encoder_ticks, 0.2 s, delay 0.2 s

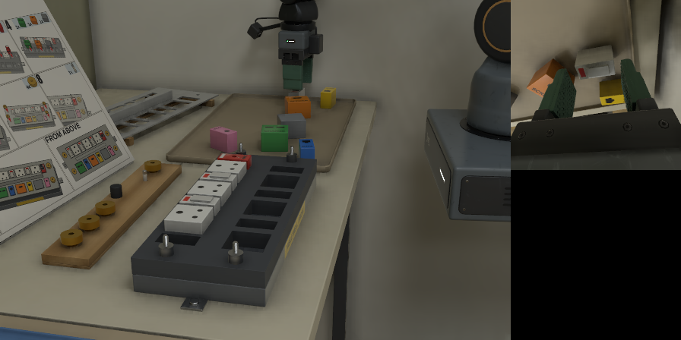R joints 39 33 103 0 45 -25, 416 -289 59, 0 1 -100, -24 -97 -1, 56. Torso joints 475. Base. Camera 345 1098 381, 11 -93 -35, -99 -11 -1
2494,2421,3220,2051,2556,1760,56,475,0,0,2048

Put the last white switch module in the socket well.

2496,2446,3225,2058,2524,1740,56,475,0,0,2048
